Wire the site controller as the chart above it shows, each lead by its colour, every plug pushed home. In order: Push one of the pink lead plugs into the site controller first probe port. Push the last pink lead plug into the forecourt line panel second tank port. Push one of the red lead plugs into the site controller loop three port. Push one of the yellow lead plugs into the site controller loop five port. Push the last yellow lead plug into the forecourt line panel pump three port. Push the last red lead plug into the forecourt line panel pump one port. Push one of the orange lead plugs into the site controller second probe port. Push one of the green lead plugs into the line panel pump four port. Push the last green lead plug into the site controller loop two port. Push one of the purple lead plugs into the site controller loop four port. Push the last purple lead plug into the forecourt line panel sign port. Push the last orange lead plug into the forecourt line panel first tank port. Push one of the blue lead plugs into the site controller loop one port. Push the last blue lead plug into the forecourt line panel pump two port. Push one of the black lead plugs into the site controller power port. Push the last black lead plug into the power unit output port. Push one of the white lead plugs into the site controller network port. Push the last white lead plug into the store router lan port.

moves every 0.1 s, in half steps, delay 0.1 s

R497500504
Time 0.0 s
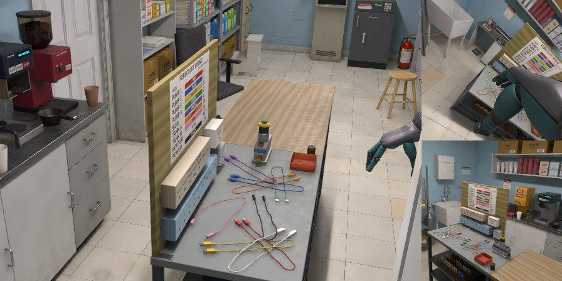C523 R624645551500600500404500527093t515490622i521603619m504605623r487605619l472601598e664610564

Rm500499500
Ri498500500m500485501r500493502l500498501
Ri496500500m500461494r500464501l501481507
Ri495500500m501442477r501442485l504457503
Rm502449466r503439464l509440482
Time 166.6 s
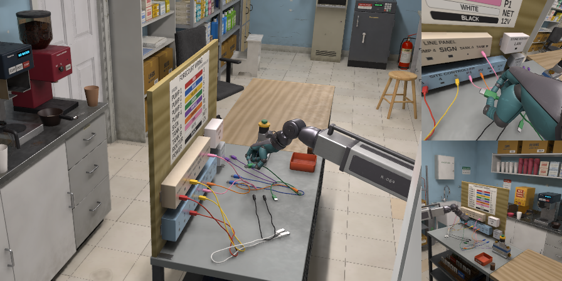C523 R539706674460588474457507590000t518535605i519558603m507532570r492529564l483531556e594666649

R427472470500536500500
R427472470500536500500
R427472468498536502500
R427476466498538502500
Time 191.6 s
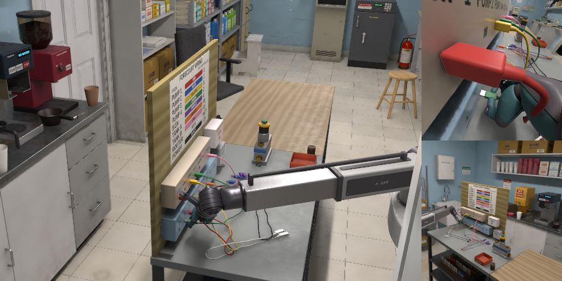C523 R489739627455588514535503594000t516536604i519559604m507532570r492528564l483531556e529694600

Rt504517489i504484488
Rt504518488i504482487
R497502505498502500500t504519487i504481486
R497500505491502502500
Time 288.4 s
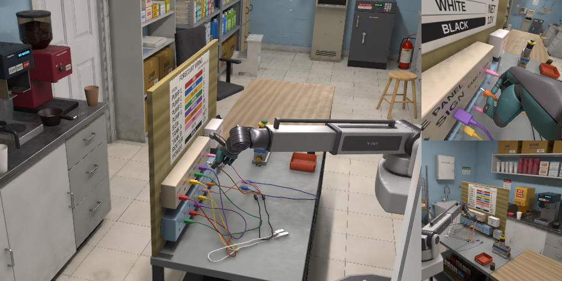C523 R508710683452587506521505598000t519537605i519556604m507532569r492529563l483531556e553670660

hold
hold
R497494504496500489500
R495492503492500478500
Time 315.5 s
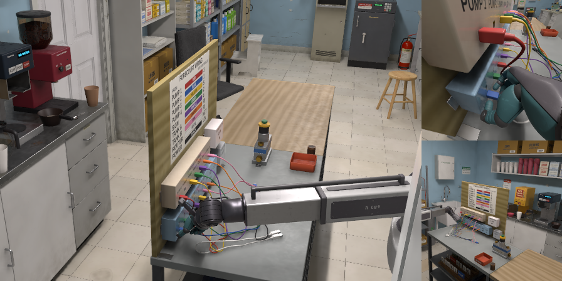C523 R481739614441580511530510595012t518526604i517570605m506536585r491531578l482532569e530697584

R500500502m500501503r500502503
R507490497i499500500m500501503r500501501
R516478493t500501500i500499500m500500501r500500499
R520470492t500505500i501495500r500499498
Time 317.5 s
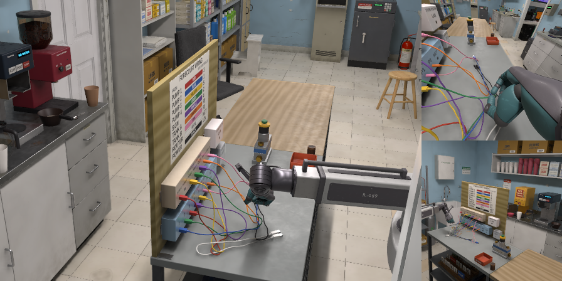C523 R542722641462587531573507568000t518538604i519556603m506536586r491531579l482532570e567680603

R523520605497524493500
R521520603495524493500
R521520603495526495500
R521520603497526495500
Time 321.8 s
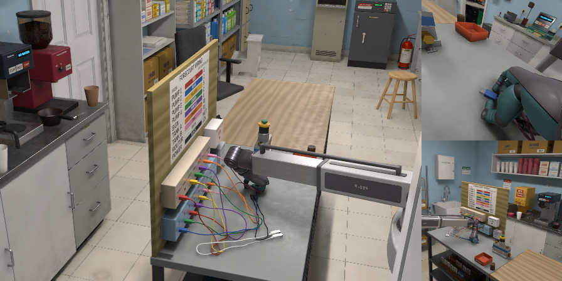C523 R553755721495595532600503507008t518528604i518566605m506536587r492531578l482532570e549705686

hold
hold
hold
R500504500500496500500t500501499i500499500
R500506502500494500500t500502499
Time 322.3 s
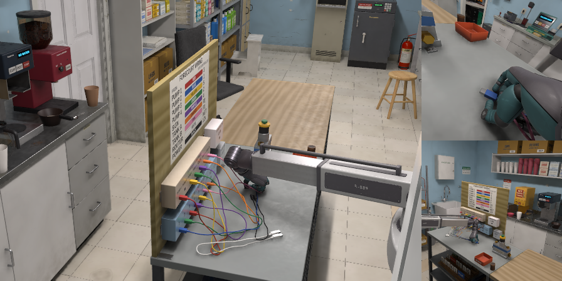C523 R553755721495595532600502508008t518528604i518566604m506536587r491531578l481532570e549705685

R498508502t500505500i501496500
R498508502
Ri500496500
Rt500502500i500496500
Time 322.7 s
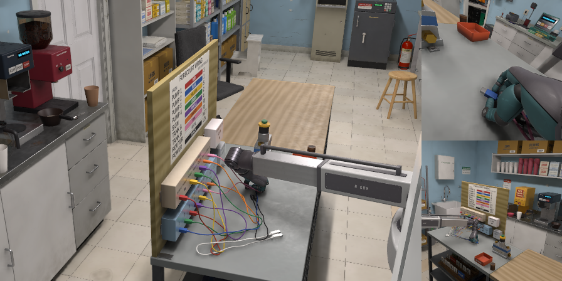C523 R553755721494595532599503510001t518533604i519562604m506536587r491531578l481532570e549705685

R500508500t499502500i500496500
Rt500499500i500500501
Rt500507497i501493497m500500498r500499498l501500499
Rt501515493i503487492m500498496r500499496l502499496
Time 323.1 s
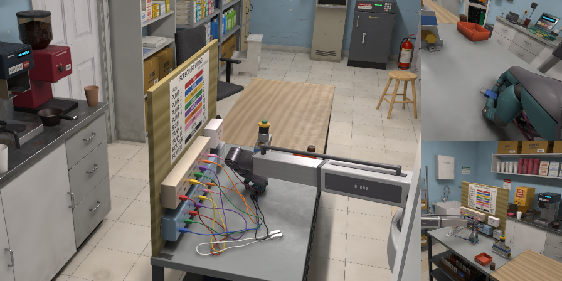C523 R553755721494595532599503510000t518533603i519559603m506536586r491531577l481532570e549705685

Rt502519490i504483489m500498496
R500504502t502519490i504483489m500498496r500499496l502500496
R500500502m500498496r500499496l502500496
R500494502t502519489m500499496r500499496l501500496
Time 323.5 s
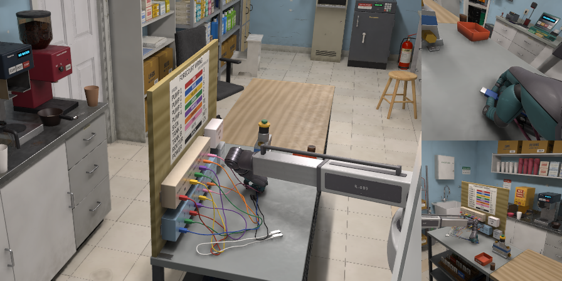C523 R553755721494595532599503510000t518535604i519558603m506534581r491530573l483531564e549705685

R500486500t502520488i504483488m500499496r500499496l501499496
R500480500t501516491i503486491m500499496r500499496l501499496
R500474500t501511494i502490494m500499496r500499496l501500496
R500470502t501509494i502491495m500499496r500499496
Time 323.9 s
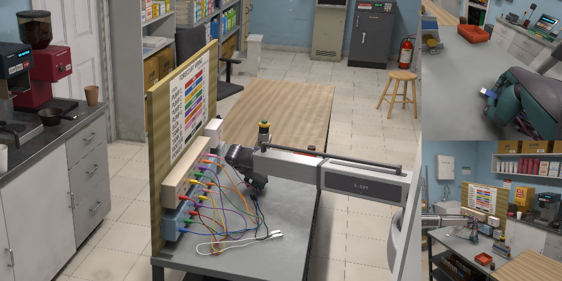C523 R553751721494595532599503510000t517535605i519558604m507532576r492529569l484530559e549701685

R498464502m500499496r500500496
R498460500m500500496r500500496l500500499
R500474500
R500492500
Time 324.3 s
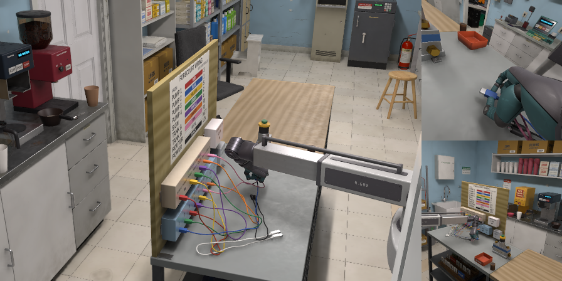C523 R553743721494595532599503510000t518535604i520559604m507532572r492528566l483531557e549695685

Rt501509495m500501498r500501497
hold
R504500499
R526494485
R550486468
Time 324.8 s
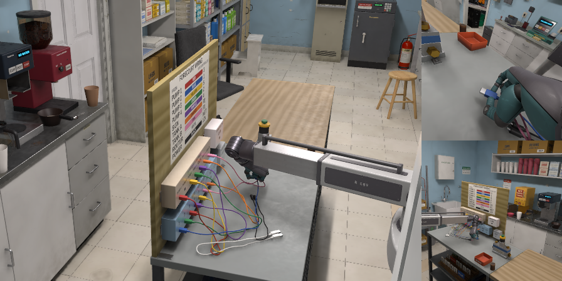C523 R554743721494595532599503510000t518535604i520559604m507533570r492529564l483531556e552695684

R564472448
R563460436500498500500
R540452425502490500500t501511494i501488493
R511448420502482500500t502513492i502487491
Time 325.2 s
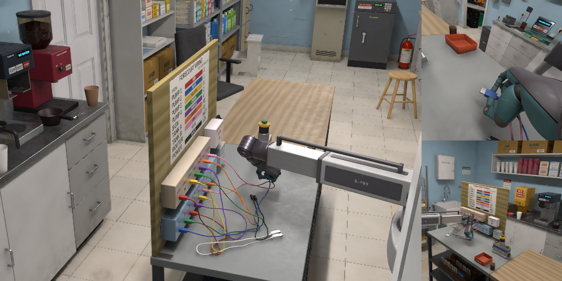C523 R567736708493594532599503512000t518535604i520559604m507533570r492529564l483531556e566688669

R474454421502476500500t502515491i501485490
R447464423504472501500t503517490i501484488
R431468428504472501500t503518488i504482487
R426468435502472502500t503519487
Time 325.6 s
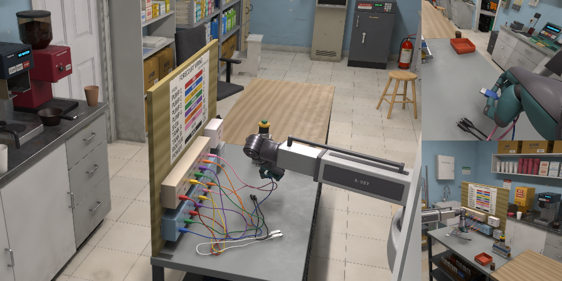C523 R560726691486593533595503531000t518535605i519558604m507533570r492529564l483531556e563680649

R423464439502472502500
R425462439504472503500
R425462441503472505500
R424462443501472504500
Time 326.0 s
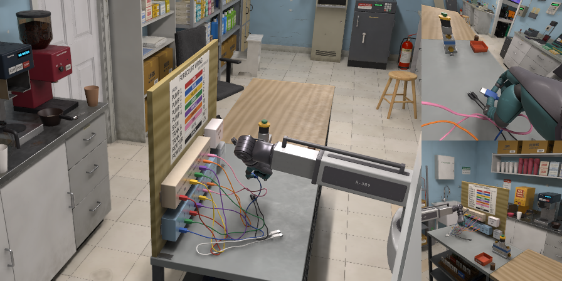C523 R543718677478592532586504550000t518535604i519558604m507533570r492529564l483531556e555674635

R422462443501472504500
R424462443503472505500
R424462443503472505500
R424460443501472504500
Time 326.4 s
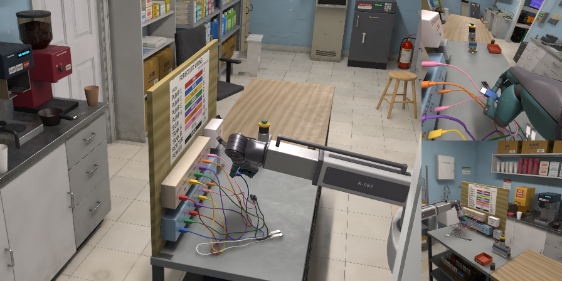C523 R526709663469591528573505568000t518535604i519558604m507533570r492529564l483531556e546667622

R424460443501470506500
R424462443501470506500
R425464439501472504500
R430474436499472504500
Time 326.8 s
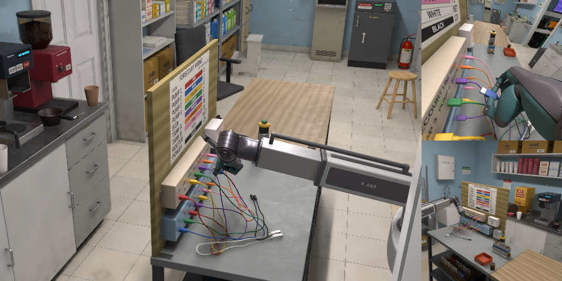C523 R509700650461589521557506582000t518535604i519558604m507533570r492529564l483531556e539660611

R446496425499472506500
R466520419501472506500
R483544425501472506500
R492558439499474504500
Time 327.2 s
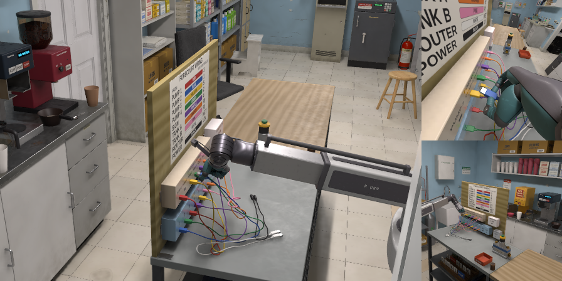C523 R498701632454588512538507592000t518535604i519558604m507533570r492529564l483531556e539663598

R481542472498484502500
R465522499498492502500
R472508506t503518489i504484489
R489502506t502513492i503488492m500500499r500500498l500501500
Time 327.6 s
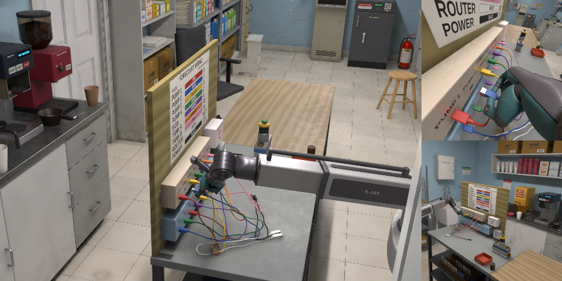C523 R493709626452587507527508596000t518535604i519558604m507533570r492529564l483531556e537668596

R497500504t502509495i502491495
hold
Rt501509495l501500501
hold
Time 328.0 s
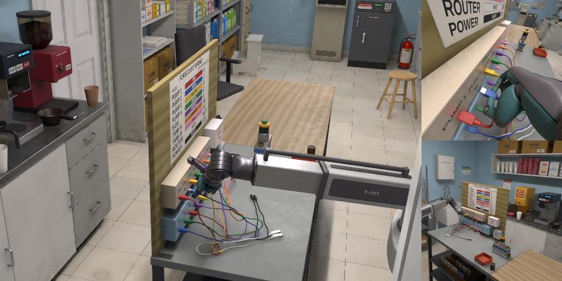C523 R492709626451587506527508596000t518535605i519559604m507532570r492529563l483531556e536668596

hold
hold
hold
R499500504
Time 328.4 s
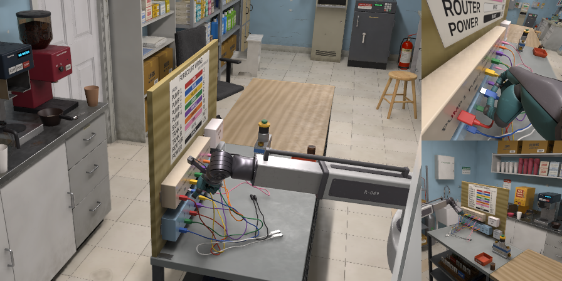C523 R492709626451587506527508596000t518535605i520559604m507532570r492529563l483531556e536668596

hold
hold
hold
hold
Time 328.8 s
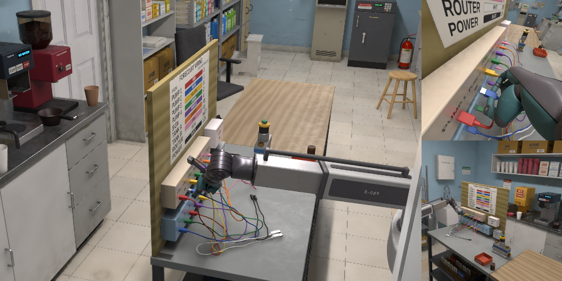C523 R492709627451587506527508596000t518535605i520559604m507532570r492529563l483531556e536668596

hold
hold
hold
hold
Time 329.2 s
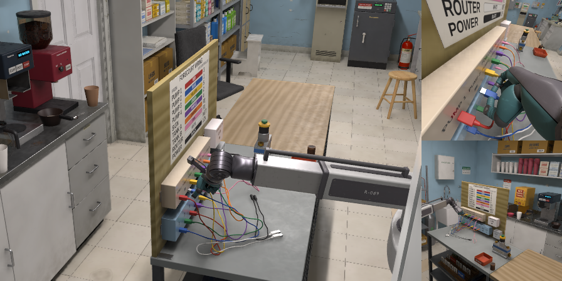C523 R492709627451587506527508596000t518535605i520559604m507532570r492529563l483531556e536669596

hold
hold
hold
hold
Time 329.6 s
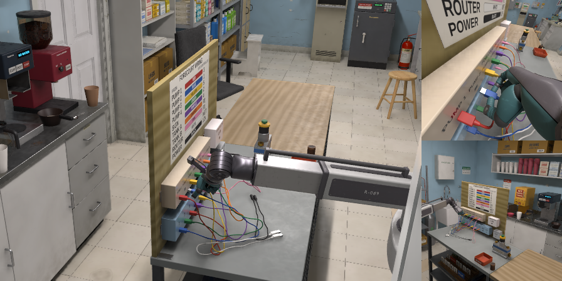C523 R492709627451587506527508596000t518535605i520559604m507532570r492529563l483531556e536668596

hold
R497496504498500491500
R495494505494502482500
R492492507492502478500
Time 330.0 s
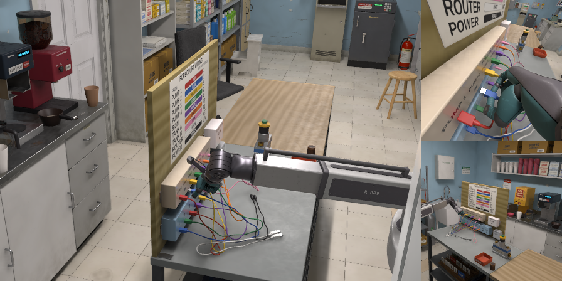C523 R492709627456589505528508596000t518535605i520559604m507532570r492529563l483531556e533666597

R492494507492502478500
R493496505
R491498504
R493500505494500501500
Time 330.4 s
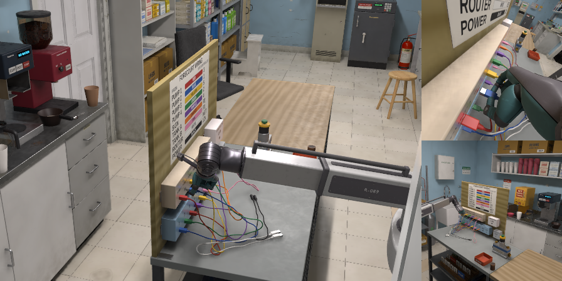C523 R491708627466594502530509595000t517535605i520559604m507532570r492529563l483531556e527664599

R493500505491500502500
R493500503506500499500
R496500501520500494500
R496500501509500496500t503510495i502489493
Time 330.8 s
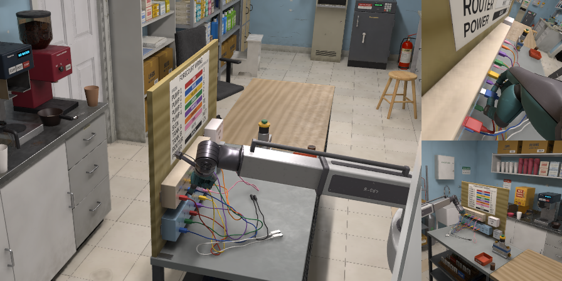C523 R489708628467594504530507595000t517535604i520559604m507532570r492529563l483531556e525664598

R497500504491500502500t503512493i502487491m501500500
Rt503510495i500488492
R495500503t502512494i498487491
Rt503511494i501488492
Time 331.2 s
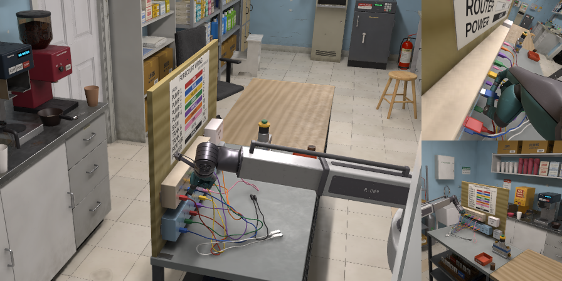C523 R489708628467594502530508595000t518535604i520559604m508533570r492529563l483531556e525664599

Rt503510495i502489494m499500500
Rt503513493i502487491
R493500503499502504500t503516491i502484489
R489500502501504506500t504518489i502482486
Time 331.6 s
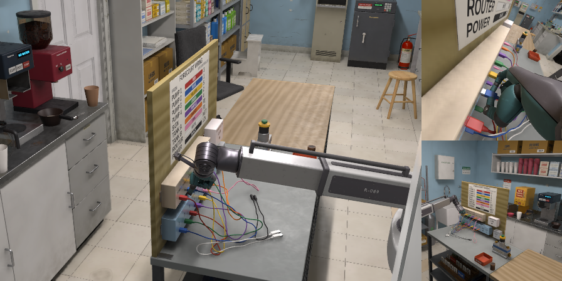C523 R489708628466594502530508595000t518535604i521559604m507532570r492529563l483531556e525664599

R487500503502504509500t505520488i504481486
R485502505504504511500t505521486i505481485
R485502505503506513500
R482500506503506513500t505521487
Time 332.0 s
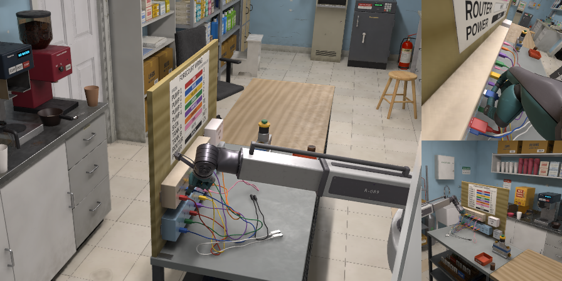C523 R487708628460591506533509594000t517536604i519558604m507532570r492529563l483531556e526665598

R480500506505506515500
R480502506505506513500
R485500503502504509500
R487500503t505520486
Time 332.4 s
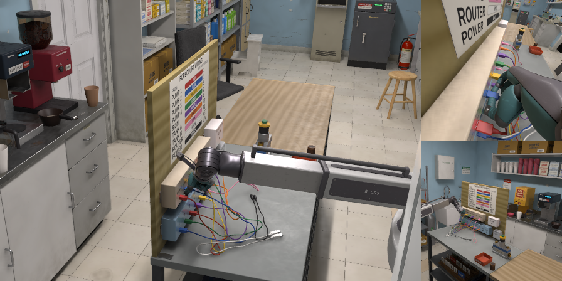C523 R485708629451587511537509593000t515536604i519559604m507532570r492529563l483531556e527667597

hold
hold
R493502503500494500500t504515491i503485490r500500499
R500502502502490500500t502505497i501494497r500500499
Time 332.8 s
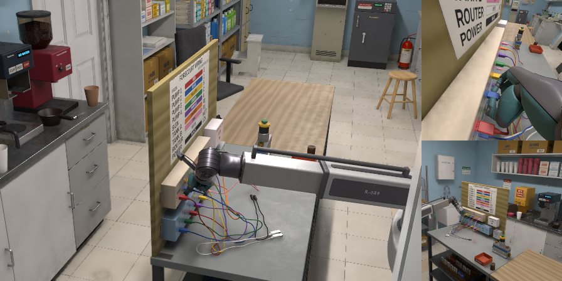C523 R485708629450586510535510593000t514536604i519559604m507532570r492529563l483531556e528667597

R500502502500492498500t500499500i500501500r499500500l499500500
Rr499500500l499500500
Rt500498500r500500499l501500500
R500500502t500498500i500499500r501500500l501500500
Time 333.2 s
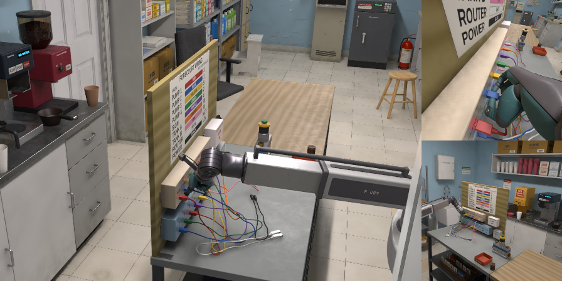C523 R485708629450586508532509594000t514535604i519561604m507532570r492529564l483531556e529667597

R500500502t500496500i499502500m500500501r500500501l501500501
Rt501493500i499507501m500500503r500500503l500500505
Rt502493501i499509501m500502511r499501506
Rt502496500i499506500m500501507l500500506
Ri500501500m500503509r499502509l500501509
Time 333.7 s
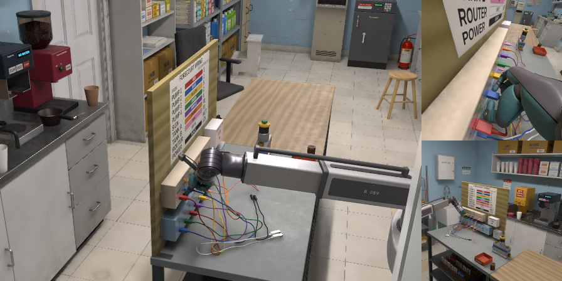C523 R485708629450586508532509594008t515529604i517569605m507533576r492529568l483531560e529667598

Rt502498500m500502508l500500505
Rt502498500r500500505
Rm499501504r500501503l500501502
Rt502497501m499501502l500501505
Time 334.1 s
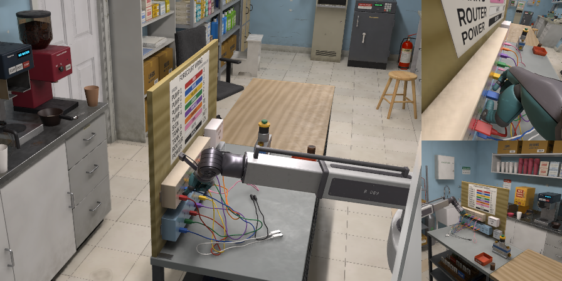C523 R485708629450586508532509594009t517528603i518569605m507535585r491530576l482531566e529667598

hold
Rt501497501m500501501
Rm500501501
R502498500
R519478496t500497501
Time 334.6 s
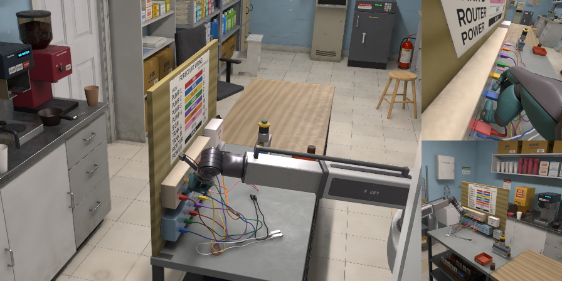C523 R485708629450586508532509594010t519527604i518569605m506536586r491532578l482532570e529667598

R541462490500502500500t499497501
R571470494500514498500t499500500
R592492501499528496500t499502499
R598510508499534494500
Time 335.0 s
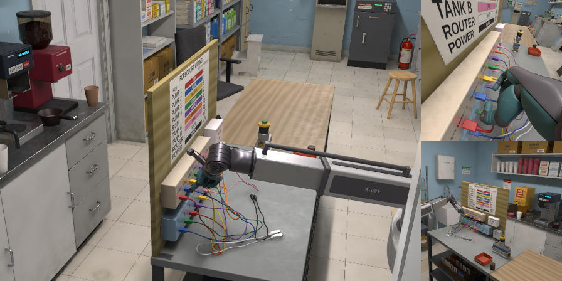C523 R497702627452587512539509592012t518525605i518569605m506537587r491532578l482532570e540662595

R596524520497534493500
R591534535497534493500
R581542550497534493500
R569550562497536493500
